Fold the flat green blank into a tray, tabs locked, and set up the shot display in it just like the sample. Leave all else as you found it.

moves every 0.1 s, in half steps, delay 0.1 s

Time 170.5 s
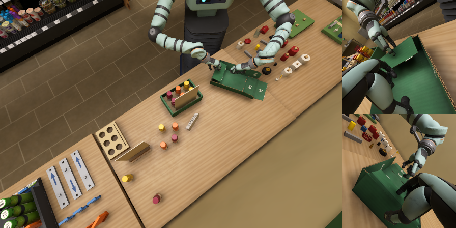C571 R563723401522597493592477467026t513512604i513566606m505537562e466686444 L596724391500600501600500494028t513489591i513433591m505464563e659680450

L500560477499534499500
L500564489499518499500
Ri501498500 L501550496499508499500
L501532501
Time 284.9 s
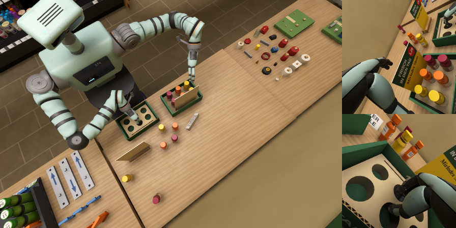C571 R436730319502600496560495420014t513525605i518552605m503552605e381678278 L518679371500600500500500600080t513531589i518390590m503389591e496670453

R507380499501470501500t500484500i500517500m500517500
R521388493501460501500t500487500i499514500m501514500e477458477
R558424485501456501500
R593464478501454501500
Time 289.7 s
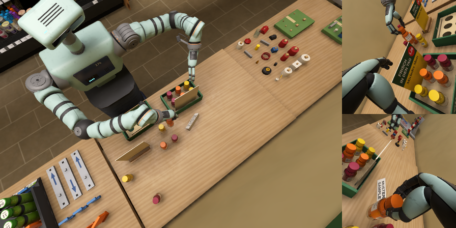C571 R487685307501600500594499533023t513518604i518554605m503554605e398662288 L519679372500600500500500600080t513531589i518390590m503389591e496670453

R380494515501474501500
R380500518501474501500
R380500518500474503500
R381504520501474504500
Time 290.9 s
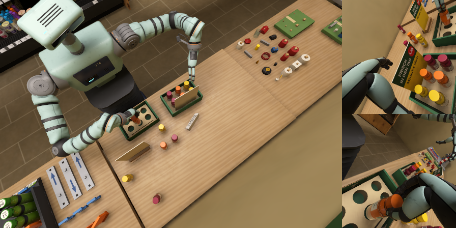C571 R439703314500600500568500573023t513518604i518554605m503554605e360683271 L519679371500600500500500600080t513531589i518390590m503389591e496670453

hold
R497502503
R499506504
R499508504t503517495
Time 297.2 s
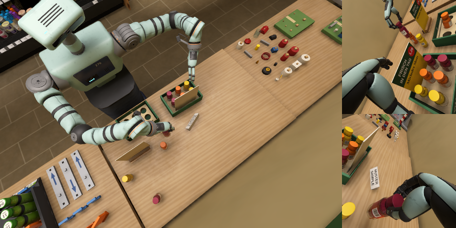C571 R482684292501600500597499525023t513520604i517556605m503556605e391666282 L519679372500600500500500600080t513531589i518390590m503389591e496670453

R397500535501446504500
R398500537501444504500
R398500537501444501500
R397500535501444501500
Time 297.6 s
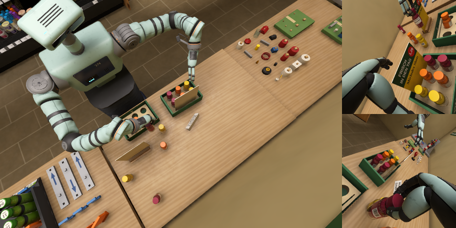C571 R460684300501600499578499562023t513520604i517556605m503556605e378672274 L518679372500600500500500600080t513531589i518390590m503389591e496670453

R395500534501444504500
R397498535501444504500
R397500535500444503500
R400510535500444503500
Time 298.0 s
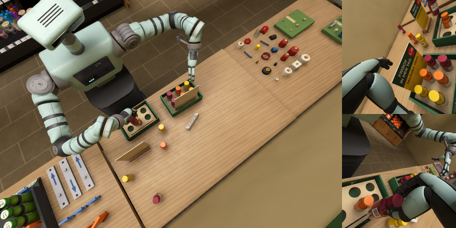C571 R438684308502600500546499589023t513520604i517556605m503556605e368675270 L518679371500600500500500600080t513531589i518390590m503389591e496670453

R405524532501444504500
R431552524501446504500
R456578515500448503500e494550517
R477576508500456503500e504548521
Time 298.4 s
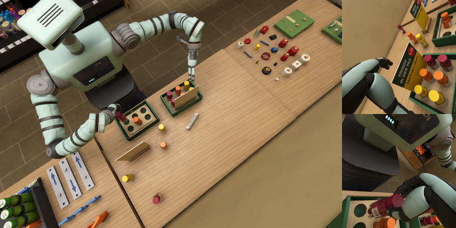C571 R420690314502600500506500600023t513520604i517556605m503556605e360678268 L518679372500600500500500600080t513531589i518390590m503389591e496670453

R493556504500468503500
R497528503501484501500
R496506501500496500500
hold
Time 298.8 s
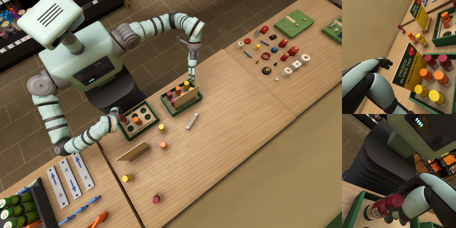C571 R418703315500600501481499598023t513520604i517556605m503556605e361685272 L519679371500600500500500600080t513531589i518390590m503389591e496670453

hold
R497508500t500515496
R497518500
R497524500
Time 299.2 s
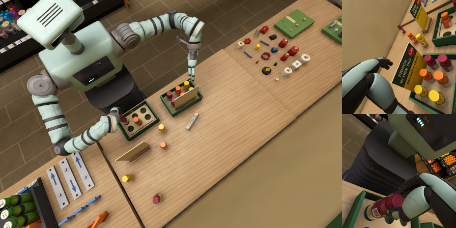C571 R417704315500600500481500598023t513520604i517555605m503556605e360686272 L518679372500600500500500600080t513531589i518390590m503389591e496670453

R497526500
R497526500
R497526500
R496520501
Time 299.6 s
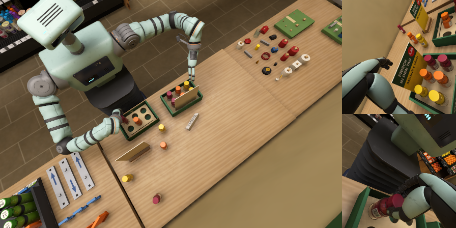C571 R417710315500600501481499598023t512520604i517555605m503556605e359690274 L518679372500600500500500600080t513531589i518390590m503389591e496670453

R497512500
R499504501
hold
R497498500
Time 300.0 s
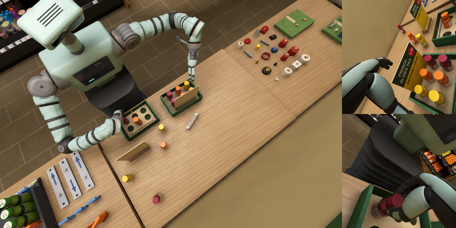C571 R417714315500600501481499598023t512520604i517555605m503556605e358693275 L518679372500600500500500600080t513531589i518390590m503389591e496670453

hold
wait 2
Rt500508498i500495499m501497499 L480496475500494500500t500495505i500506505m500506505
R497496500t501500500i500499500m500499500 L462494442500488500500t500490509i500511509m500512509
R497494500t500499500i500501500m500501500 L445492414500484500500t500489508i500512509m500513509
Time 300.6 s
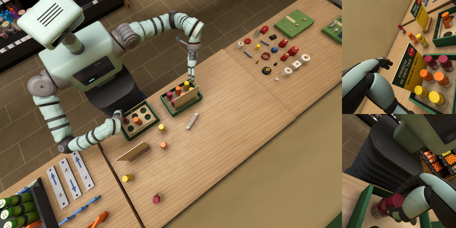C571 R417714315500600500481500598023t512520604i517556605m503556605e358693275 L517679369500600500498500600080t513531590i518391591m503390592e497669453

R497494500t500499500i500502500m500502500 L432492395500480500500t500491505i500513508m500513508e537422449
R497484500t500499500i500502500m500503500e506496500 L432494398499480499500t500495503i500514507m500513506e535418436
R497474500t500498500i500503500m500503500e506500500 L441494409497482500500t500497502i500512506m500512504e537454424
R493458499500510500500t500492500i500509500m500509500e500480486 L441494409496482501500t500496502i500510503m500512502e544512394
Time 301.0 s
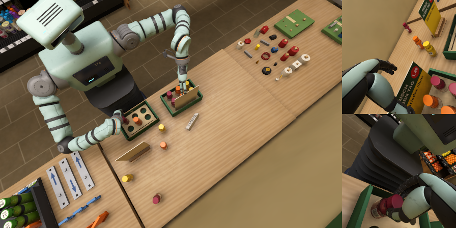C571 R417713315500600500481500598028t512518604i518558605m503559605e359692275 L504679349500600502484498599080t513519598i517407602m503406603e504653442

R489428491500530500500t500493500i500509500e482458470 L435492395496480501500t500495503i500509502m500510501e544536357
R473416476500548500500e453456467 L427490384497478500500t500492504i500510501m500512501e533528335
R451434456500556500500i500503500 L421488381499478499500t500492503i500510500m500506500e513512326
R432458440501558499500 L421496384499478499500t500488503i500504500m500505500e495506336
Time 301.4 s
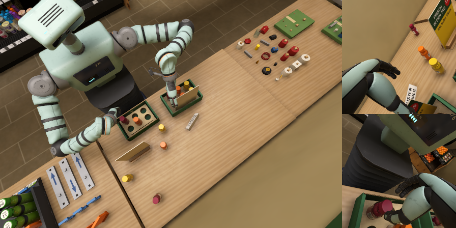C571 R415699313500600500502500600043t512512604i518567605m503567605e354685270 L492678327499600501469499595080t513514602i517420606m503420605e512656414

R424472435503558500500i500501500 L425514391499478499500t500489502i500503500m500504500e478508350
R424478432501558501500 L441546415499478499500t500489501i500502500
R427480432500558503500 L468590456497478500500t500498501i500501500m500501500
R429480435500558503500 L489608486497480500500t500489501i500508500m500504500
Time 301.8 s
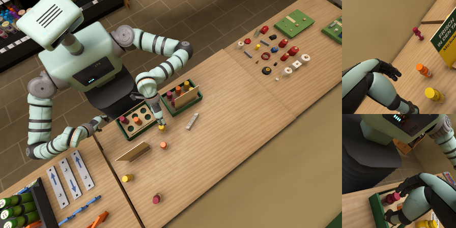C571 R399692298501600501545499589044t512511604i518568605m503568605e327681268 L476683304500600502453498588062t513501605i517426606m503426605e509658383

R429480438500556500500e388478538 L497592500497484500500t500499499i500501500m500501500
R428480436500556500500e398480545 L499560504499490499500t500497499
R427482432500558503500e408476549 L497524503499496499500t500500499i500502500m500501500
R425482431500558503500e421476551 L499504501t501485500i500511499m500506499
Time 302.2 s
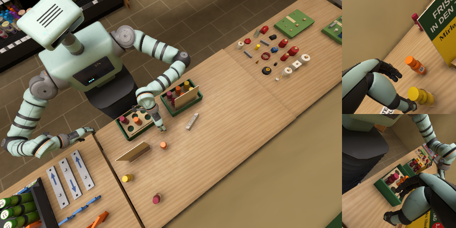C571 R383688284501600501579498561045t512511604i518568605m503568605e301676277 L475703302500600501443499582054t513496605i517429606m503428605e507670380

R427480432499558501500e431482552 Lt500498500i500499500m500499500
R428482433499558501500e442488549
R428482433500558503500e457498542 Lt499506499
R428480433501558501500e465500538
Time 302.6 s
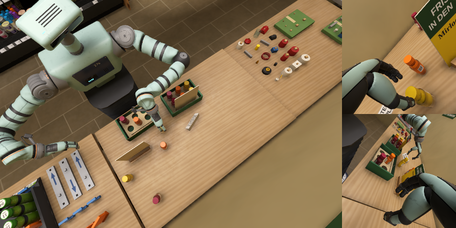C571 R367685268501600500598499521045t512511604i518568605m503568605e285672289 L475704302500600500443500582048t513491605i517430606m503429605e506670381

R428480431500560500500e472498534
R434484439499554501500e479498527
R448486453500542503500e486498517
R465490470500528503500
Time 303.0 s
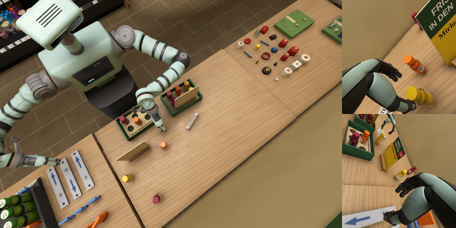C571 R351681254501600501598499479045t512511604i518568605m503568605e278672297 L475703302500600500443500582054t513494604i517428606m503427605e506670381

R484496487
hold
hold
hold
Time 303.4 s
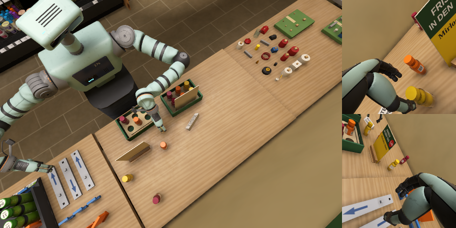C571 R347680249500600501594500467045t512511604i518568605m503568605e277671298 L475704302500600500443500582054t512494604i517428606m503427605e506670381

R500496503
hold
R504496504
hold
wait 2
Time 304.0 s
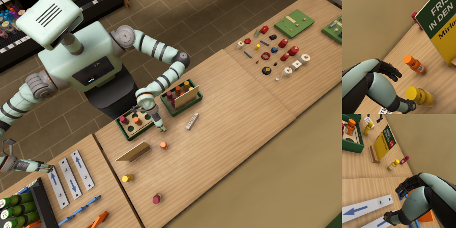C571 R347680250500600501594500467045t512511604i518568605m503568605e277671298 L475704302500600500443500582054t512494604i517428606m503427605e506670381

L504524504t500494500i500503500m500505500
L510548504i500504500
L507548504t500494500m500505500
L503534503t500495500i500504500m500505500
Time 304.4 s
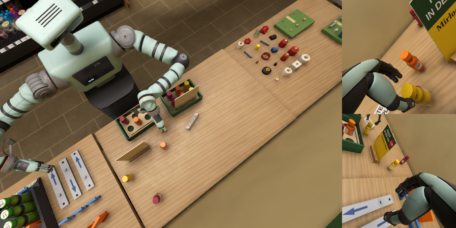C571 R347680250500600501594500467045t512511604i518568605m503568605e277671298 L476710302500600500443500582046t513490604i517431606m503432605e506674382

L500518503t500496500i500505500m500505500
L500508503t500496500i500505500m500505500
Lt500496500i500505500m500505500
Li500506500m500505500
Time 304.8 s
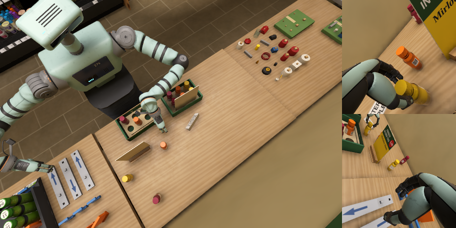C571 R347680250500600501594500467045t512511604i518568605m503568605e277671298 L476715302500600500443500582036t513485604i517436606m503437605e505677383

L500496503t500496500i500506500m500505500
Lt500496500i500506500m500505500
Lt500496500i500506500m500505500
Lt500501500i500502500m500503500
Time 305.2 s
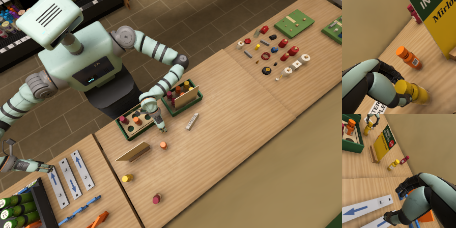C571 R347680250500600501594500467045t512511604i518568605m503568605e277671298 L476715302500600500443500582026t513482604i517442606m503443606e505677383

Lt500494499i500505499m500502499
L500496503t501487497i500508497m500503498
L500492503t501482496i500510497m500504498
L500482503500502500500
L500464503500520500500t501488498i500507498
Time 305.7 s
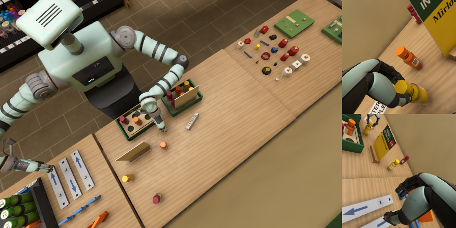C571 R347680250500600501594500467045t512511604i518568605m503568605e277671298 L476714302500600500443500582023t513480604i518445605m503444605e505677383

L500448503500542500500i499508498
L499442507500552500500t501488497
L496446510499556501500t501486496i499509497m501505498
L489454514499558501500t501484496i500511497m501506498e508490525
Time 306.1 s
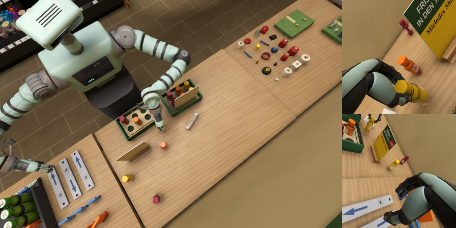C571 R347680250500600501594500467045t512511604i518568605m503568605e277671298 L476705302500600501466500594023t513480605i518444605m503444605e508672387

R500496503 L482460521500558500500e507494521
L474470528501558501500e506496520
L470480532501558501500t502484496
L467486535500560500500
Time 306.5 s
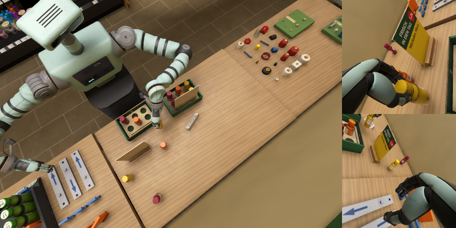C571 R347680250500600501594500467045t512511604i518568605m503568605e277671298 L472697306500600500510500600023t513480604i519445605m504444605e510670392

L466494537500560500500
L466498537501558501500
L466498537501558501500
L465500538501558501500
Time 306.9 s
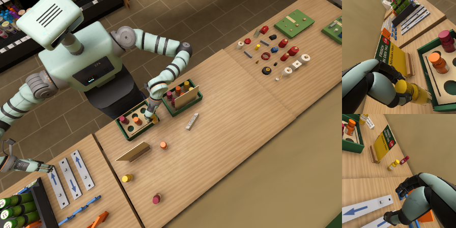C571 R347680250500600501594500467045t512511604i518568605m503568605e277671298 L465695314500600500552500585023t513480604i519445605m504444605e510670395

L465498538501558501500
L466498537500558500500e493516484
L466498537500558500500
L465500538501560501500
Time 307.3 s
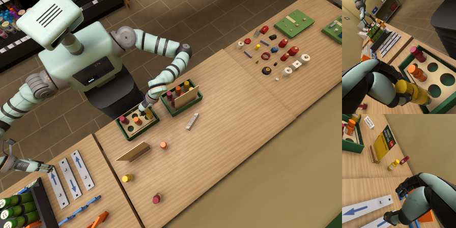C571 R347680250500600501594500467045t512511604i518568605m503568605e277671298 L457695321500600500583500555023t513480604i519445605m504444605e509672394

L465500538503560500500
L466502537501558499500
L467506535500558500500
L470516532501558501500
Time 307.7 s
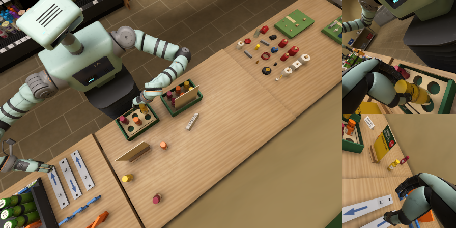C571 R347680250500600501594500467045t512511604i518568605m503568605e277671298 L450696329500600500599500514023t513480604i519445605m504444605e508673389

L476526527503556500500
L486526517501546499500
L494520508500532500500
L497510506500516500500
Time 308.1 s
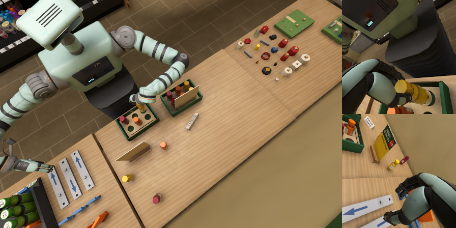C571 R347680250500600501594500467045t512511604i518568605m503568605e277671298 L445701334500600500596500473023t513480604i519445605m504444605e506675383

hold
hold
hold
L501510501
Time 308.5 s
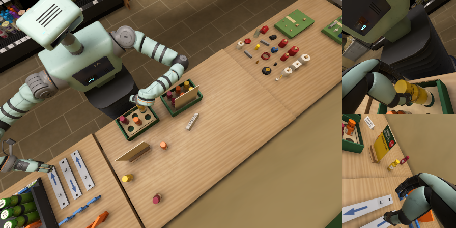C571 R347680250500600501594500467045t512511604i518568605m503568605e277671298 L444703335500600501594500466023t513480604i519445605m504444605e505676381

L500522500e492526500
L500526500
L500526500
L500526503t502483495
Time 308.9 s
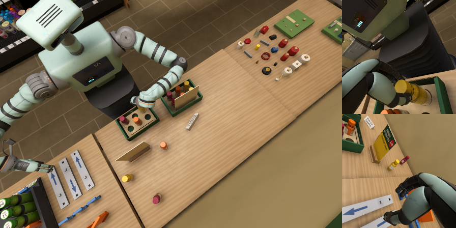C571 R347680250500600501594500467045t512511604i518568605m503568605e277671298 L444708334500600501594500466023t513480604i519445605m504444605e504680382

L499526504
L500520503
L500514503
hold
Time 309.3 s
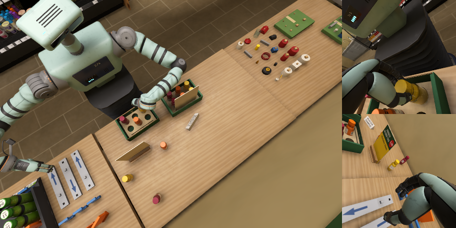C571 R347680250500600501594500467045t512511604i518568605m503568605e277671298 L444714334500600501594500466023t514480604i519444606m504444605e503684383

hold
hold
R530504499500494500500t500497500i500502500m500503500 Lt501488497i499509497m500504499
R562514492500486500500t500495500i500505500m500505500 L501496501t500496499i499503499m500501499
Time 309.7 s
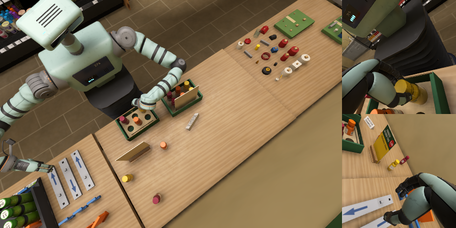C571 R348680249500600501595500467045t512511604i518568605m503568605e277671298 L444714334500600501594500466023t514480604i519444606m504444605e502685383

R593522483499478499500i500504500 Lt500501500i500499500m500499500
R616528480499472499500e571500427 L501494501t500501500i500499500m500499500
R623530479499470499500e593522421 L500482503t500501500i500498500m500498500
R624530480499470499500e610538427 L501466504500498500500t500502500i500498500m500497500
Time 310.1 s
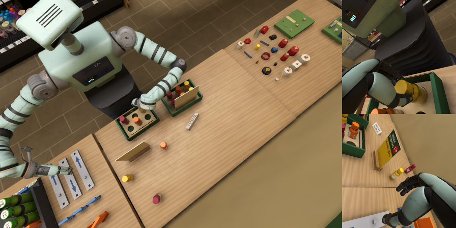C571 R369686245500600501599500485053t512506604i518572605m503572605e287669285 L444713334500600501594500466027t513482604i518443606m504443605e502685383

R626528482499470499500e620542437 L507440507500484500500t500505500i500493500m500494500
R626528482497470497500e630540447 L516418513499466501500t500508500i500490500m500490500
R629530482497468497500e637536459 L537426523499454501500t500506500m500492500
R629530482499468499500 L558444533500448500500
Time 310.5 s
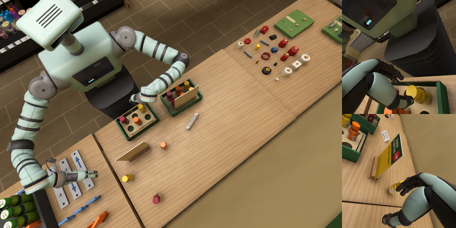C571 R396694239500600501600500507054t512506604i518572605m503572605e312676271 L447700335500600500599500483040t513487604i518435606m504435605e506677385

R629530482499470499500 L572462541501446501500i499498500
R623530482497472497500 L578476544501446501500
R599524486497476497500 L578480541500446500500
R571516492496482499500 L578480541500446500500t499500500
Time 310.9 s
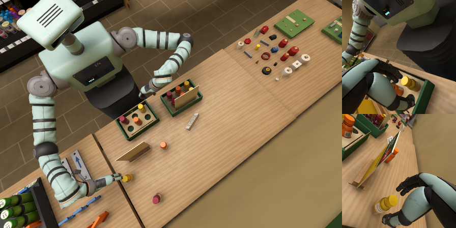C571 R423701234500600502596499529054t512506604i518572605m503572605e343679266 L463692344499600500597500524045t513490604i518432606m504432605e512668408

R537506497 L575480541501448499500e483454602
R508500500499498499500 L573478543501448499500e474448596
L575478541500446500500
L575480541500446500500e457428585
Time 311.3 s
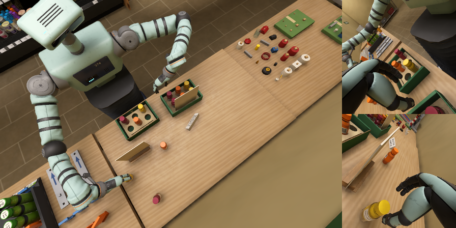C571 R430703233500600501594499535054t512506604i518572605m503572605e355677267 L481688352499600500579501561045t512490604i518432606m504432605e508657433

L575480541501448499500e463478565
L575482541501448499500e473530549
Re506498500 L579482543501446499500e476542544
L579480545501444499500
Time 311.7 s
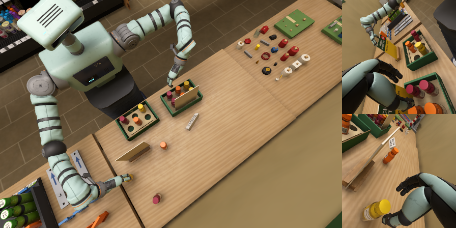C571 R430703233501600501594499535054t512506604i518572605m503572605e355677267 L498684360500600500549501587045t512490604i518432606m504432605e500652449

L576480545501444499500
L572480541501446499500
L558484533501456499500
L541488524501470499500
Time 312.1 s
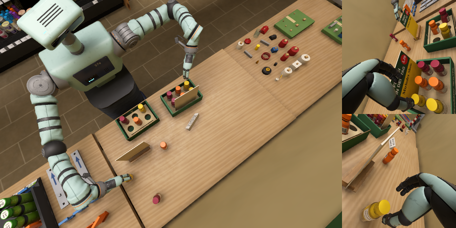C571 R430703233501600501594499535054t512506604i518572605m503572605e355677267 L515680369500600500511500599045t512490604i517432606m504432605e495657457

L521494513500484500500
L506496506500494500500
hold
hold
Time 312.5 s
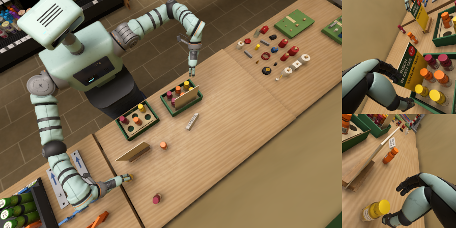C571 R430703233501600501594499535054t512506604i518572605m503572605e355677267 L519679372500600500500500600045t512490604i517432606m504432605e494658458

hold
L497498500
hold
R494498500
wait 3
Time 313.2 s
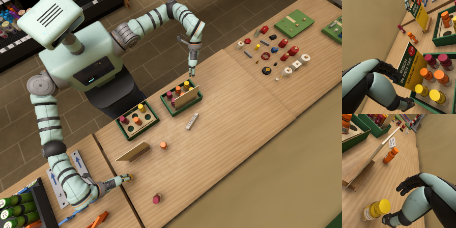C571 R430703233501600501594499535054t512506604i518572605m503572605e354677267 L519680371500600500500500600045t512490604i517432606m504432605e494658458

R500524500t500506500i500495500m500495500
R501552501
R501550501t500506500i500495500m500495500
R499536501t500505500i500495500m500495500
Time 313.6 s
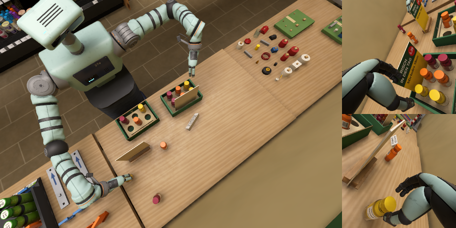C571 R430710233500600501594499535045t512511604i518568605m503568605e355680268 L519680372500600500500500600045t512490604i517432606m504432605e494658458

R497520503t500504500i500495500m500495500
R497506503t500504500i500495500m500495500
Rt500504500i500495500m500495500
Rt500504500i500495500m500495500
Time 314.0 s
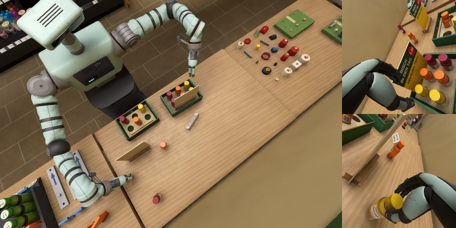C571 R431715233500600501594499535035t512515604i518562605m503563605e355682269 L519679371500600500500500600045t512490604i517432606m504432605e494658458

Rt500504500i500495500m500495500
R497498500t500504500i500495500m500495500
Rt500504500i500495500m500495500
Rt500499500i500501500m500495500
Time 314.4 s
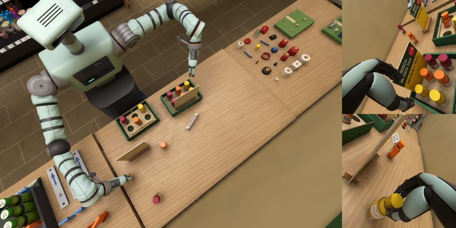C571 R431715233501600501594499535026t513518605i518557605m503557605e355682269 L519680371500600500500500600045t512490604i517432606m504432605e494658458

Rt500504499i500498499m500499499
Rt501511498i500494499m501498499
R496492501t501514497i500492498
R496478501t501512498m500497499
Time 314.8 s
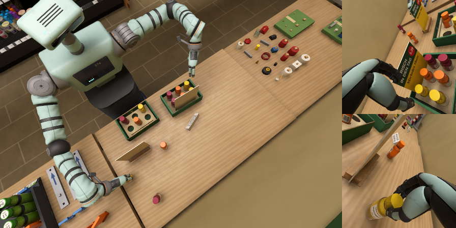C571 R431714233500600501594499535024t513519604i518556605m503556605e355682269 L519680371500600500500500600045t512490604i517432606m504432605e494658458

R497436500500506500500t501512497i499492497m500495498
R497392500500514500500i499492498
R497372503500518500500t501513497i499491498m500494498
R497372503500520500500t501515496i499490497
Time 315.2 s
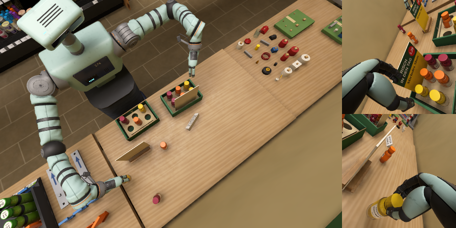C571 R430698233500600500596500528023t513520604i518556605m503556605e354677267 L519679371500600500500500600045t512490604i517432606m504432605e494658458

R497374500500522500500t501517496i499489497
R496374501500522500500
R500376514500522500500m501494498
R504386533501522499500i500489497
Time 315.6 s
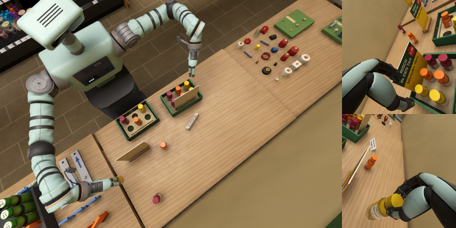C571 R430671234500600500599500512023t513520604i517556605m503556605e353662263 L519680371500600500500500600045t512490604i517432606m504432605e494658458

R511422568501522499500
R520460602500522500500
R524484617500520500500e497498500
R524494623501520499500e507498501
